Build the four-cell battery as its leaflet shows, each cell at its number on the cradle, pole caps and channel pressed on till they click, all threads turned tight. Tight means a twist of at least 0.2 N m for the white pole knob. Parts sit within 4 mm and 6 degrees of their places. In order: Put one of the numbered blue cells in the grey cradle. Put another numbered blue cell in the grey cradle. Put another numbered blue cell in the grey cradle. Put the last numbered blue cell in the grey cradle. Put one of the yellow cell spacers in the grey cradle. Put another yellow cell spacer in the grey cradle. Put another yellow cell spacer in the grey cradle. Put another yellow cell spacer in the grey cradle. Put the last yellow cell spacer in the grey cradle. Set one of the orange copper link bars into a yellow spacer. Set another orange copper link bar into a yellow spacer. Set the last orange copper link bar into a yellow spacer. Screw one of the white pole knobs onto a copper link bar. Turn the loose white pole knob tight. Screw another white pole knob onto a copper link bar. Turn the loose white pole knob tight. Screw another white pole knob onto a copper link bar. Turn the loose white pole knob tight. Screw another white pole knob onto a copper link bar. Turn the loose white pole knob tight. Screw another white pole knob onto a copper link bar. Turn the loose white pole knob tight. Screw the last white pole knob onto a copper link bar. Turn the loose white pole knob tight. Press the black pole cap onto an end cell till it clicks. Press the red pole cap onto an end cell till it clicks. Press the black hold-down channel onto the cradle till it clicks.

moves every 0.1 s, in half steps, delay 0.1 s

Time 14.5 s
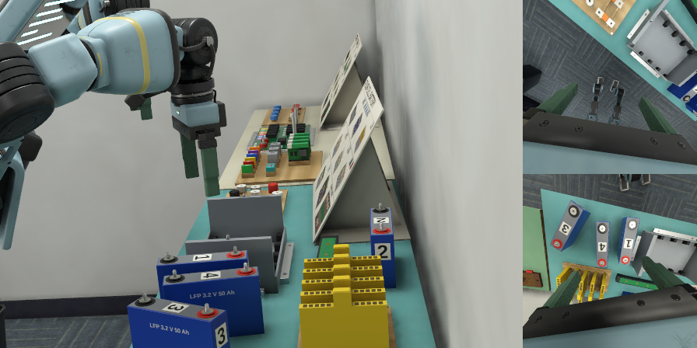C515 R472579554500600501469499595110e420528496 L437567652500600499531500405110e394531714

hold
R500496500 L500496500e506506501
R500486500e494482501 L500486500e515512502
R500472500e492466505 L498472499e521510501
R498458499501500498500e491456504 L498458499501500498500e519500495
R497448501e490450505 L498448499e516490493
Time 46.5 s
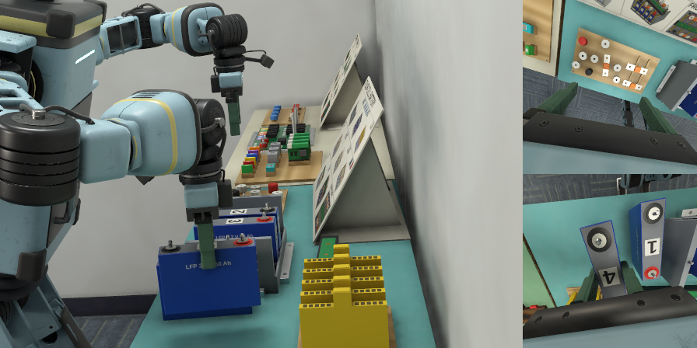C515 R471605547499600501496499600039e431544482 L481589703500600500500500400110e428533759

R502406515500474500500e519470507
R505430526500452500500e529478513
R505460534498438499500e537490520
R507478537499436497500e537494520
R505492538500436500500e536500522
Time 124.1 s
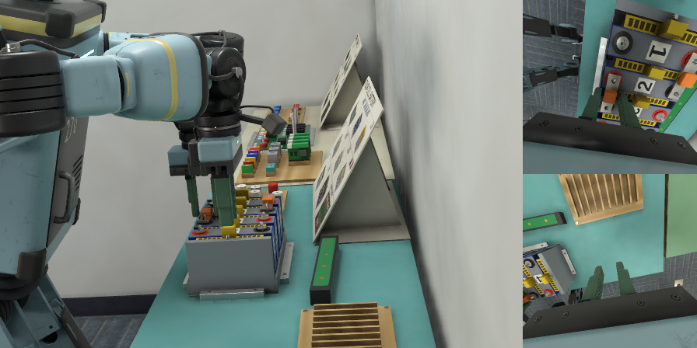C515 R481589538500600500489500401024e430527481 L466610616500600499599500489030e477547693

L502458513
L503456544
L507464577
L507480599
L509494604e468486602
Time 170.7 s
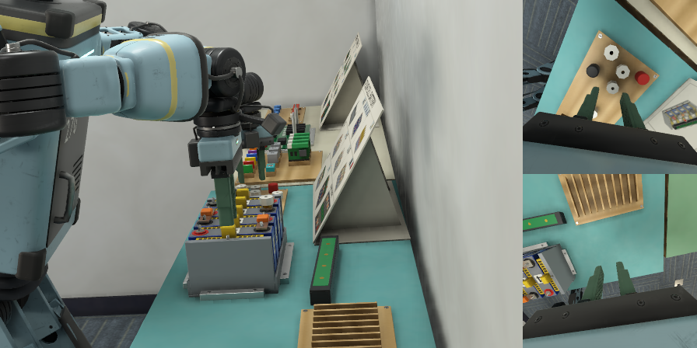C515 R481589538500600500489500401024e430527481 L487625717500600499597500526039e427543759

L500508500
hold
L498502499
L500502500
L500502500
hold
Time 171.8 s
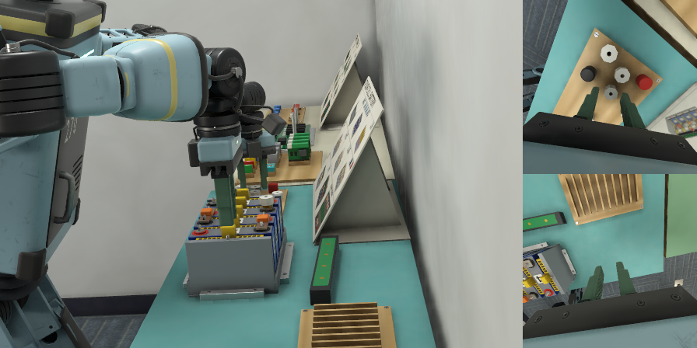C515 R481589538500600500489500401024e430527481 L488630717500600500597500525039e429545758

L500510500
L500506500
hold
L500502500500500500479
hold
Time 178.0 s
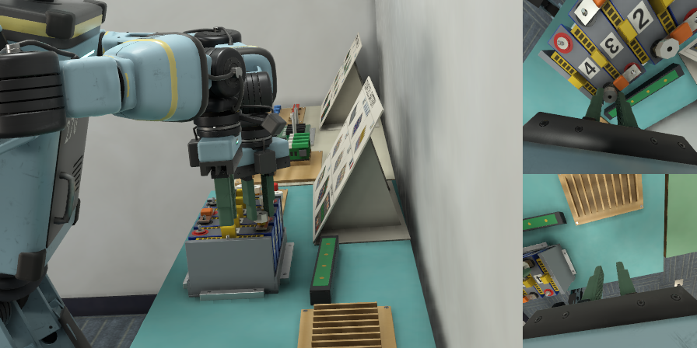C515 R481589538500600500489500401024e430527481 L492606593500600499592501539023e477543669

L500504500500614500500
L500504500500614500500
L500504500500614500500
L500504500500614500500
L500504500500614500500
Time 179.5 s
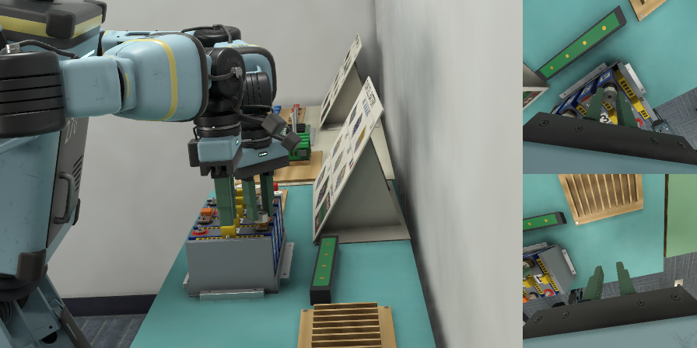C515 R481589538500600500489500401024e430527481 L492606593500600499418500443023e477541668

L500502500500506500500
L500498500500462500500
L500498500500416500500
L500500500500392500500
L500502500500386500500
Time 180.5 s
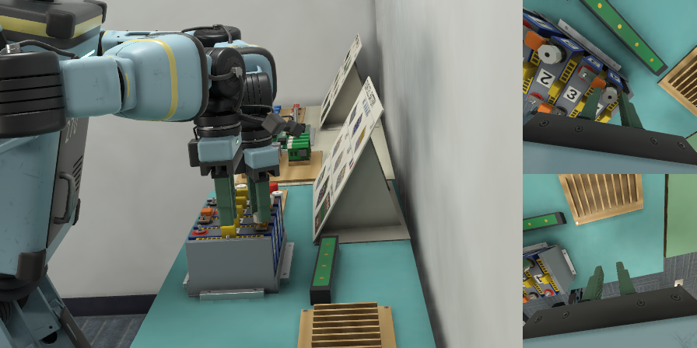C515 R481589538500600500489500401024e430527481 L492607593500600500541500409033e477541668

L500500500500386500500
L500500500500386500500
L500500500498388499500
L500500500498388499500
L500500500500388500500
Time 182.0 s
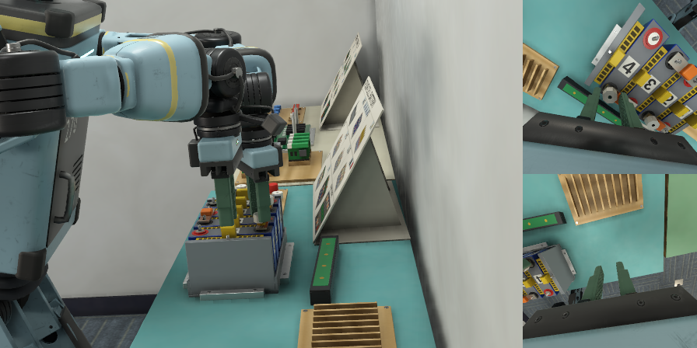C515 R481589538500600500489500401024e430527481 L492607593500600499459501591033e477543669

L500500500500388500500
L500500500500394500486
L500500500500426500500
L500500500500464500500
L500500500500488500500
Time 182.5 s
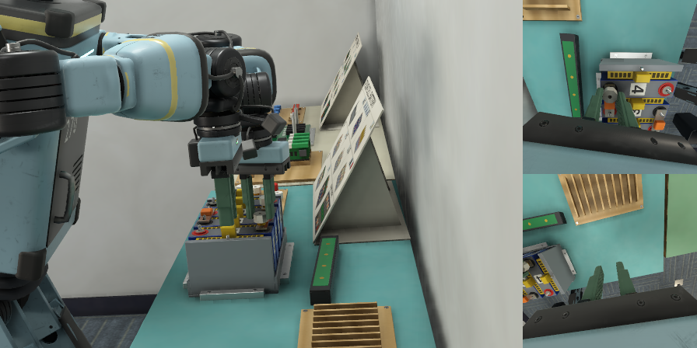C515 R481589538500600500489500401024e430527481 L492607593500600499404500529025e477544669

hold
hold
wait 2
L500500500500546500500
L500500500500594500500
L500500500500612500500
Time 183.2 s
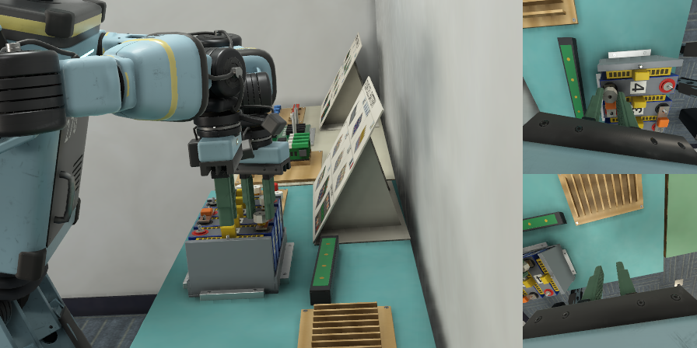C515 R481589538500600500489500401024e430527481 L492607593500600499412500548024e477544669

L500500500500612500500
L500500500500612500500
L500500500500612500500
L500500500500614500500
L500500500500614500500
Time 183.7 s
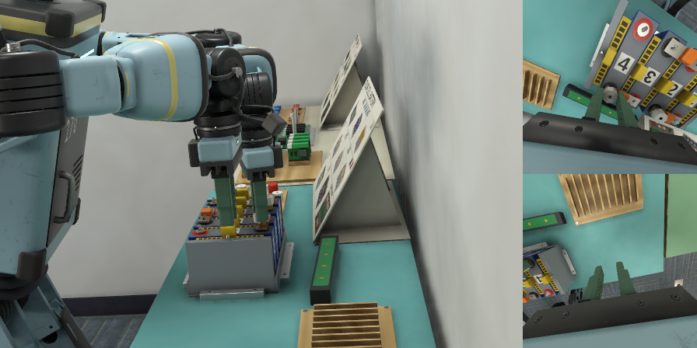C515 R481589538500600500489500401024e430527481 L492607593499600499497501600024e477543669

L500500500500612500500
L500500500500612500500
L500500500500612500500
L500500500500612500500
L500500500500614500500
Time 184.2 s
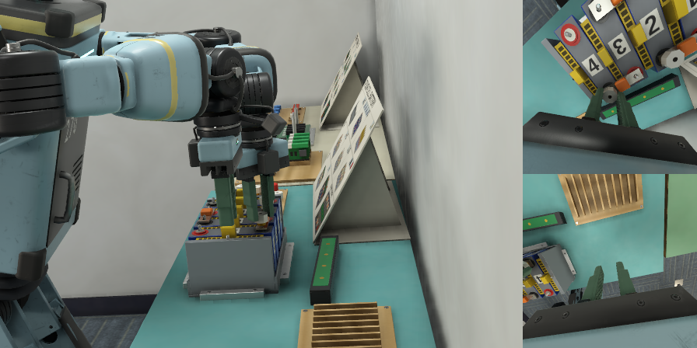C515 R481589538500600500489500401024e430527481 L492607593499600499585501553024e477543669

L500500500500614500500
L500500500498614499500
L500500500498614499500
L500500500500614500500
L500500500500612500500
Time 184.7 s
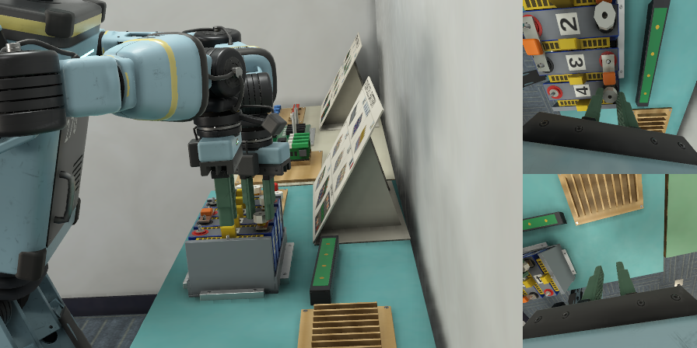C515 R481589538500600500489500401024e430527481 L492607593499600499588500452024e477542669

L502500501500612500500
L502500501500614500500
L502500501498614499500
L500500500498614499500
L500500500500612500500
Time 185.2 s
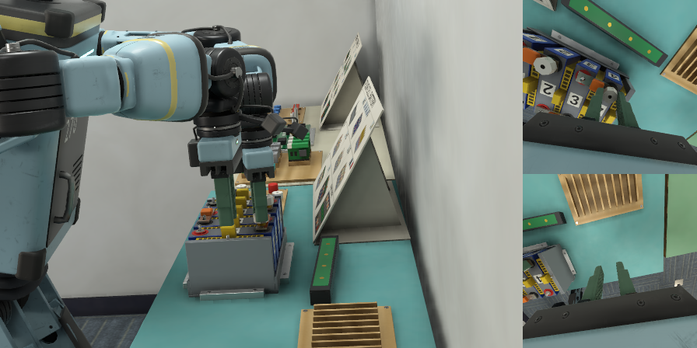C515 R481589538500600500489500401024e430527481 L492607593499600499503499400024e477542669

L500500500500612500500
L500500500500612500500
L500500500500606500500
L500500500500574500500
L500500500500536500510
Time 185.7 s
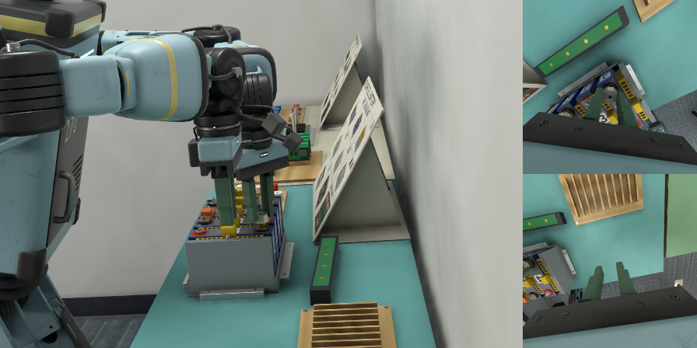C515 R481589538500600500489500401024e430527481 L492607593499600500418499443024e477541668

L500500500500518500509
L500500500500506500500
L500500500500462500500
L500500500500414500500
L500502500500392500500
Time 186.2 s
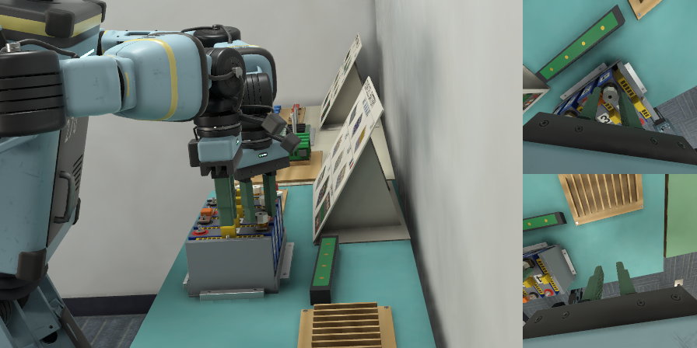C515 R481589538500600500489500401024e430527481 L492607593500600500423499436033e477541668

L500500500500388500500
L500500500500386500500
L500500500500386500500e502496501
L500500500500388500500
L500500500500388500500
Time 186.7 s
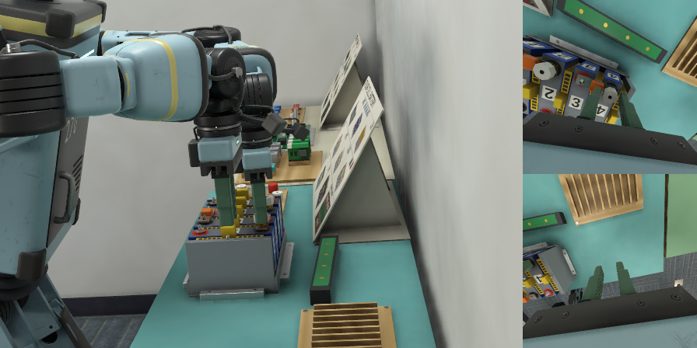C515 R481590538500600500489500401024e430527481 L492607593499600499517500401033e477542668

L500500500500388500500
L500500500500386500500
L500500500500386500500
L500500500500388500500
L500500500500388500500
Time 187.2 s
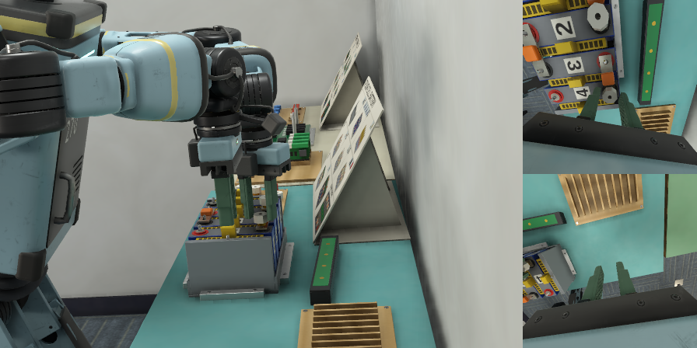C515 R481589538500600500489500401024e430527481 L492607593499600499594500465033e477542668

L500500500500388500500
L500500500500386500500
L500500500500386500500
L500500500500388500500
L500500500500388500500
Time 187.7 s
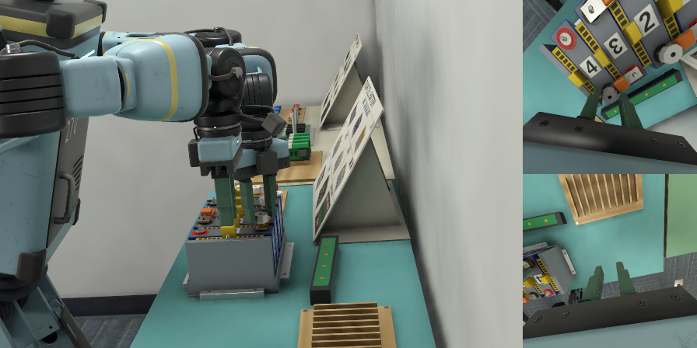C515 R481589538500600500489500401024e430527481 L492607593499600499577501563033e477543669

L500500500500386500500
L500500500500386500500
L500500500500388500500e499496497
L500500500502388501500
L500500500500388500500
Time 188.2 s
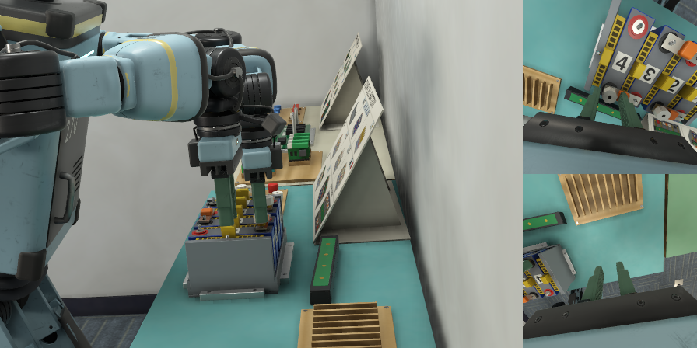C515 R481589538500600500489500401024e430527481 L492607593500600499484501599033e477543669

L498502499500386500500
L500500500500386500500
L500500500500394500486
L502500501500428500500
L500500500500464500500
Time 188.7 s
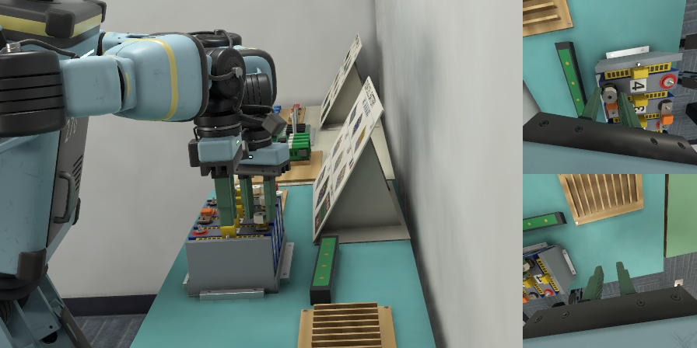C515 R481589538500600500489500401024e430527481 L492607593500600499409500541026e477544669

hold
hold
L500500500500500500494
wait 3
L500500500500546500500
L500500500500594500500
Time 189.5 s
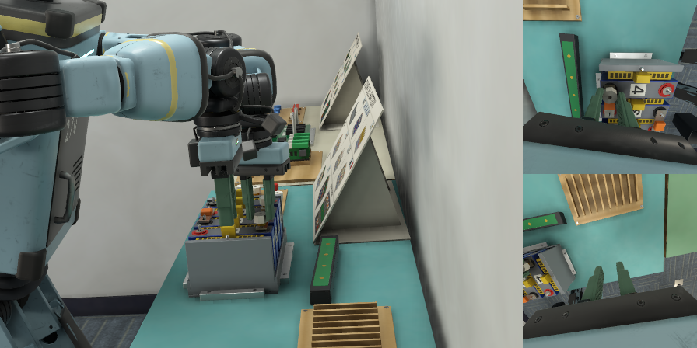C515 R481589538500600500489500401024e430527481 L492607593500600499406500535025e477544669

L500500500500612500500
L500500500500612500500
L500500500500612500500
L500500500500614500500
L500500500500614500500
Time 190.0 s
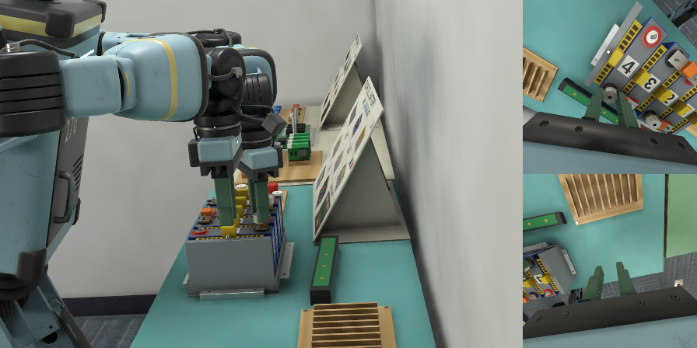C515 R481589538500600500489500401024e430527481 L492607593499600499481501598025e477544669

L500500500500614500500
L500500500500614500500
L500500500500612500500
L500500500500612500500
L500500500500612500500
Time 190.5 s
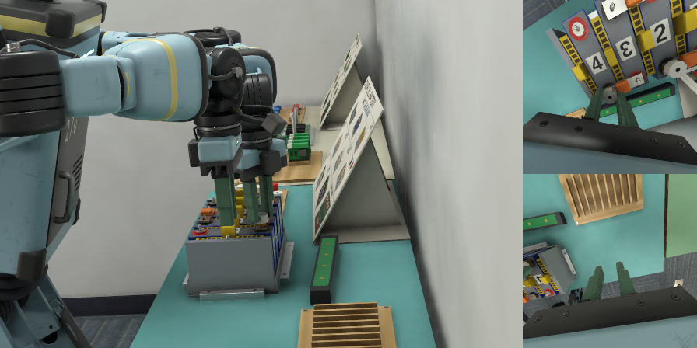C515 R481589538500600500489500401024e430527481 L492607593499600499576501565025e477543669

L500500500500614500500
L500500500500614500500
L500500500500612500500
L500500500500612500500
L500500500500614500500
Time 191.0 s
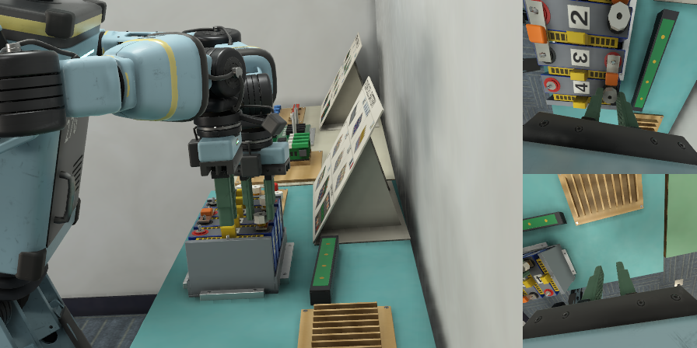C515 R481589538500600500489500401024e430527481 L492607593500600500594500467025e477542668

L500500500500612500500
L500500500500614500500
L500500500500614500500
L500500500500614500500
L500500500500612500500
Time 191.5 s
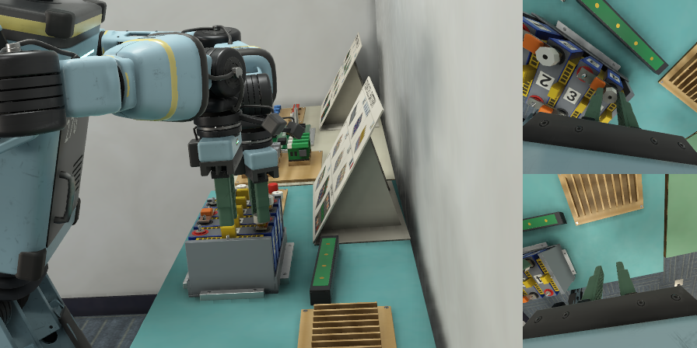C515 R481589538500600500489500401024e430527481 L492607593500600500518500402025e477542668

L500500500500614500500
L500500500500614500500
L500500500500614500500
L500500500500606500500
L500500500500572500500
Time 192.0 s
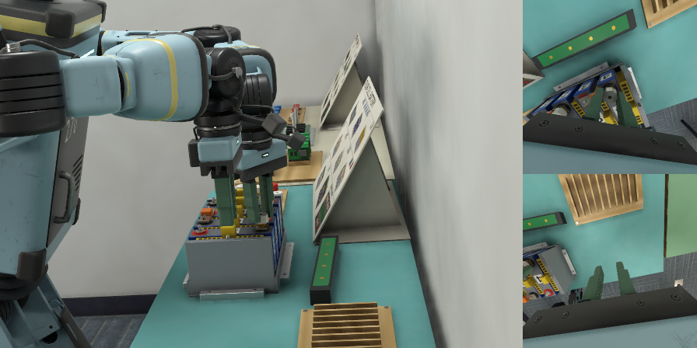C515 R481589538500600500489500401024e430527481 L492607593500600499424499435025e477541668

L500500500500536500510
L500500500500518500508
L500500500500506500500
L500500500500462500500
L500500500500414500500
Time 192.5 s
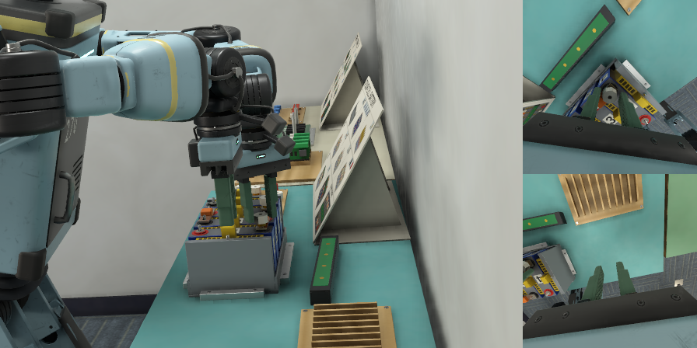C515 R481589538500600500489500401024e430527481 L492607593500600499411500455033e477541668

L500500500500390500500
L500500500500388500500
L500500500500386500500
L500500500500388500500
L500500500500388500500
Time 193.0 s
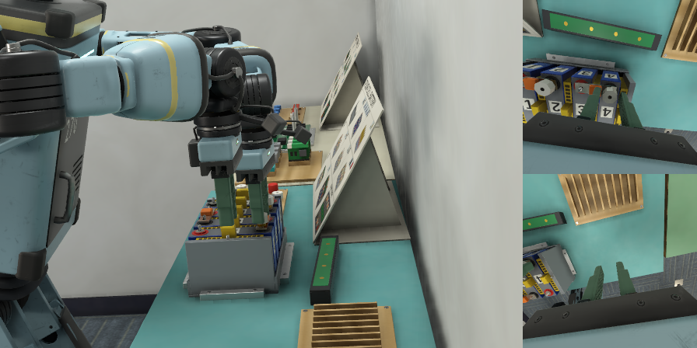C515 R481589538500600500489500401024e430527481 L492607593500600500490500400033e477542668

L500500500500388500500e502496501
L500500500500386500500
L500500500500388500500
L500498500500388500500
L500500500500388500500
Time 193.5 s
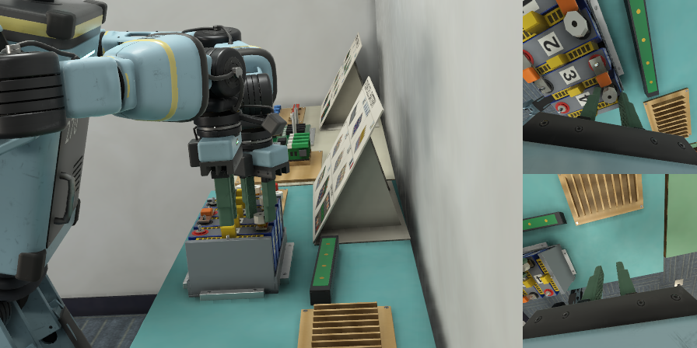C515 R481589538500600500489500401024e430527481 L492607593500600500581500441033e477542668

L500500500500386500500
L500500500500386500500
L500500500500388500500
L500500500500388500500
L500500500500386500500
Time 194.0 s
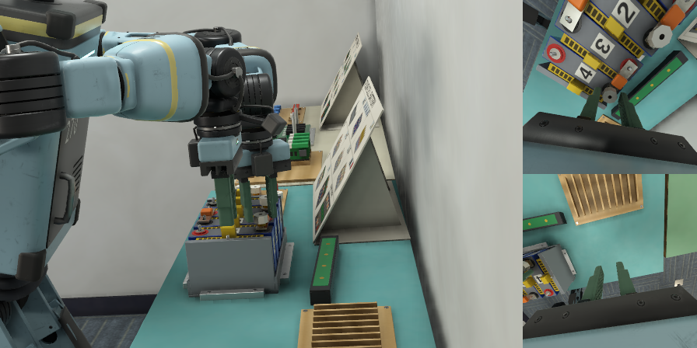C515 R481589538500600500489500401024e430527481 L492607593499600500591501541033e477543668

L500500500500386500500
L500500500500386500500
L500500500500388500500
L500502500500388500500
L500502500500388500500
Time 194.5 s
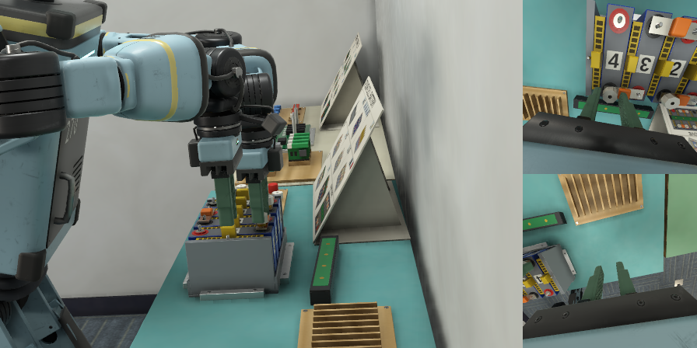C515 R481589538500600500489500401024e430527481 L492607593499600499510501599033e477544669

L500500500502388501500e498496499
L500498500502386501500
L500498500500386500500
L499502502500394500487
L500500500500428500500
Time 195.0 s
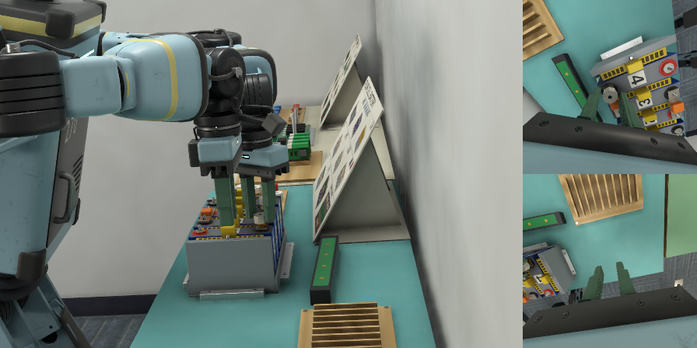C515 R481590538500600500489500401024e430527481 L492607593499600499419500559033e477544669

L500500500500464500500
hold
hold
L500500500500500500494
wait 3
L500500500500546500500
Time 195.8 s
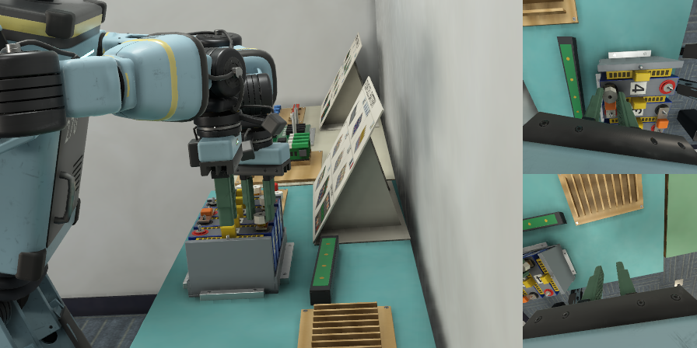C515 R481589538500600500489500401024e430527481 L492607593499600499407500537025e477544669

L500500500500592500500
L500500500500612500500
L500500500500614500500
L500500500500612500500
L500500500500612500500
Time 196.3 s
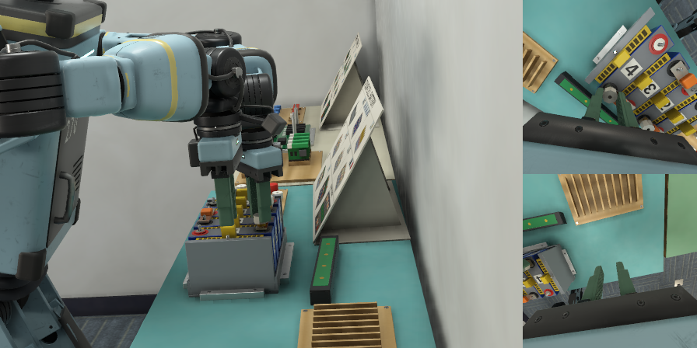C515 R481589538500600500489500401024e430527481 L492607593499600499467500594025e477544669

L500500500500614500500
L500500500500614500500
L500500500498612499500
L500500500498612499500
L500500500500612500500
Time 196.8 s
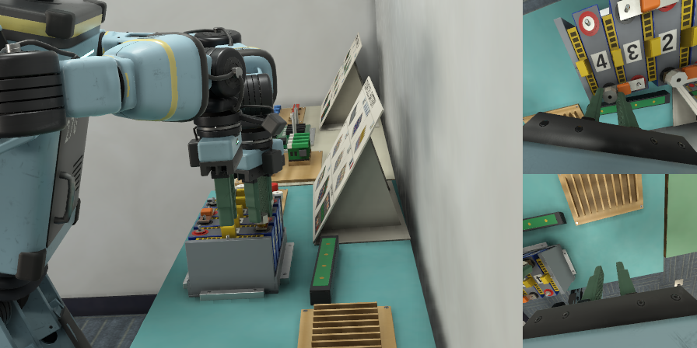C515 R481589538500600500489500401024e430527481 L492607593500600499565501576025e477543669

L500500500500612500500
L500500500500614500500
L500500500500614500500
L500500500500614500500
L500500500500612500500
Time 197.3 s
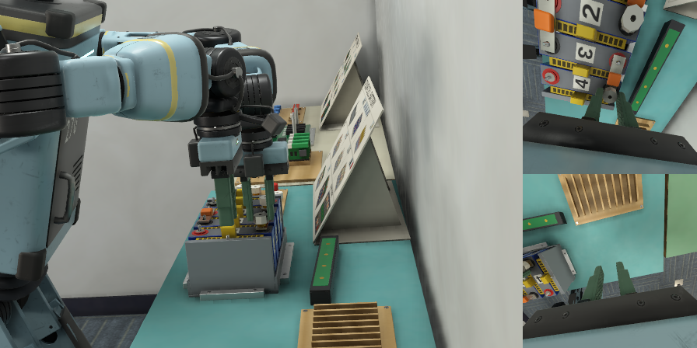C515 R481589538500600500489500401024e430527481 L492607593500600499598500481025e477542668

L500500500500612500500
L500500500500612500500
L502500501500612500500
L502500501500614500500
L502500501500614500500
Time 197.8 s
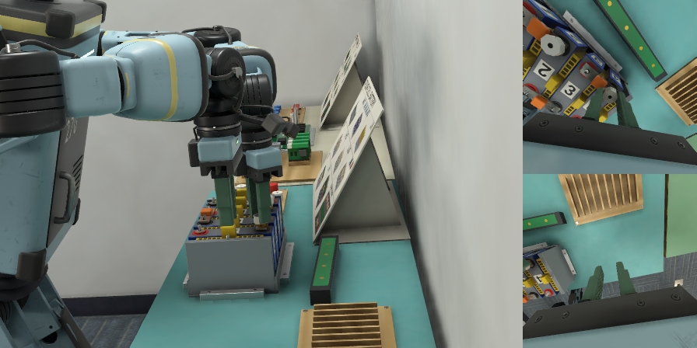C515 R481589538500600500489500401024e430527481 L492607593500600499533500406025e477542668

L500500500500614500500
L500500500500614500500
L500500500500612500500
L500500500500612500500
L500500500500608500500
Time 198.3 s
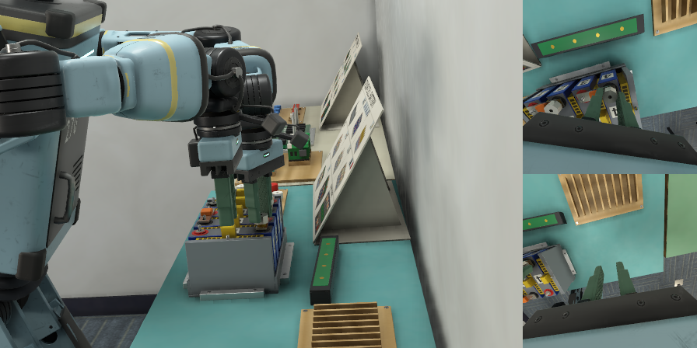C515 R481589538500600500489500401024e430527481 L492607593500600499435499424025e477542668

L500500500500574500500
L500500500500536500510
L500500500500518500508
L500500500500506500500
L500500500500462500500
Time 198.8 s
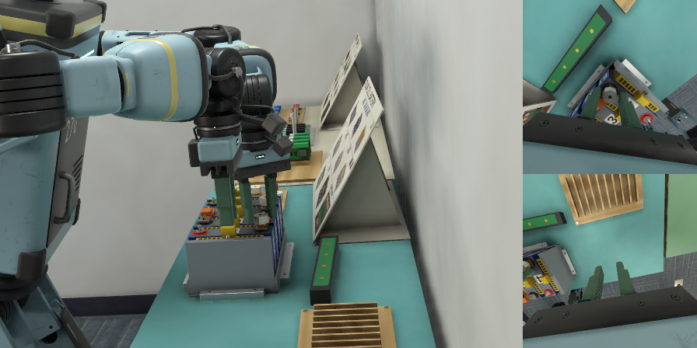C515 R481589538500600500489500401024e430527481 L492607593500600499407499463033e477541668

L500500500500416500500
L500500500500394500500
L500500500500388500500
L500500500500388500500
L500500500500388500500
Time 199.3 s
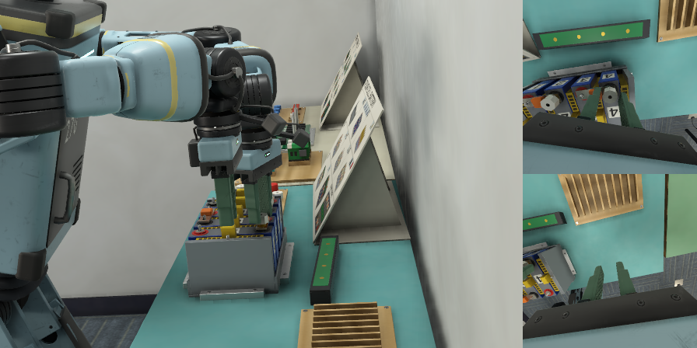C515 R481589538500600500489500401024e430527481 L492607593500600499463499407033e477542668

L500500500500388500500
L500500500500388500500e500496500
L500500500500388500500
L500500500500388500500
L500500500500388500500
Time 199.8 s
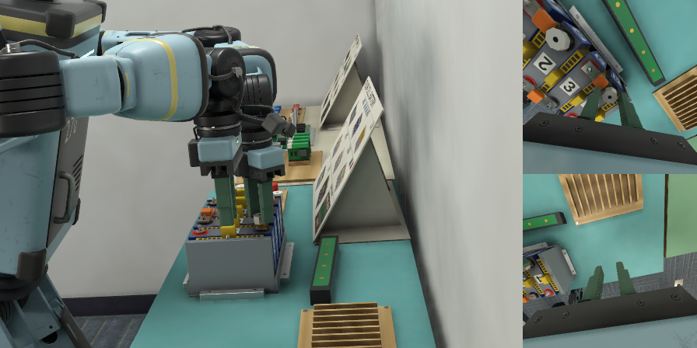C515 R481589538500600500489500401024e430527481 L492607593500600500561500421033e477542668

L500500500500390500500
L500500500500388500500
L500500500500388500500
L500500500500388500500
L500500500500390500500
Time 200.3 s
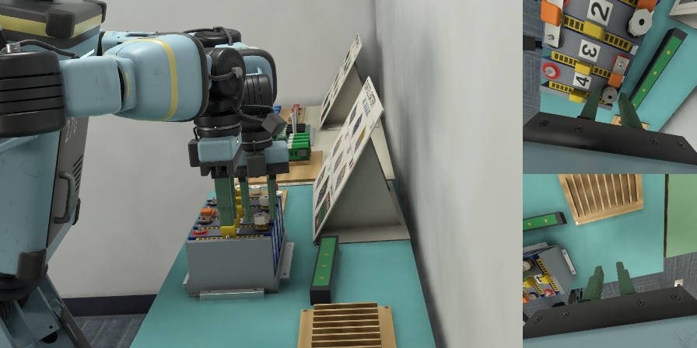C515 R481589538500600500489500401024e430527481 L492607593499600499599501512033e477542668

L500500500500390500500
L500500500500390500500
L500500500500388500500
L500500500500388500500
L500500500500388500500e501496498
